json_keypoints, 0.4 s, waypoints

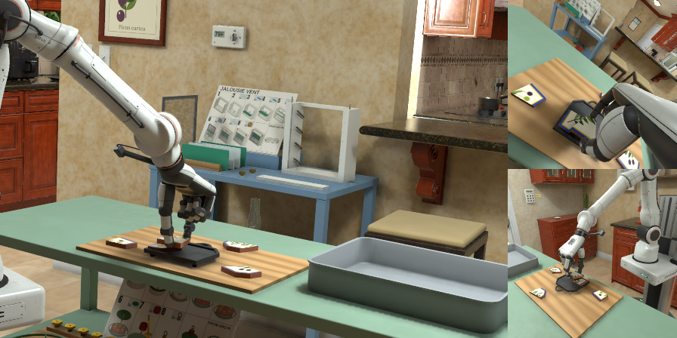R 573 -32 69, 0 1 -100, 96 30 0, 32, tips 21 30 176, 22 103 178, 9 64 89, -14 61 80, -31 59 73. Base. Camera -643 -1550 569, 68 71 -17, 73 -68 6
{"arm": {"points": [573.2, -33.1, 188.6, 548.3, -39.9, 68.5, 598.3, -24.3, 68.7], "thumb": [21.3, 30.0, 176.5], "index": [21.7, 103.1, 177.8], "middle": [9.0, 64.2, 89.0], "ring": [-14.3, 61.1, 79.8], "little": [-31.0, 59.0, 72.5]}, "base": [0.0, 0.0, 0.000]}

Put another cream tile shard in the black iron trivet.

{"arm": {"points": [576.4, -37.1, 188.4, 556.8, -42.0, 68.8, 591.5, -30.9, 68.2], "thumb": [22.8, 47.4, 173.3], "index": [23.6, 85.4, 174.0], "middle": [9.1, 64.3, 88.9], "ring": [-14.6, 60.8, 79.8], "little": [-30.3, 58.6, 73.0]}, "base": [-0.2, 0.0, 0.000]}
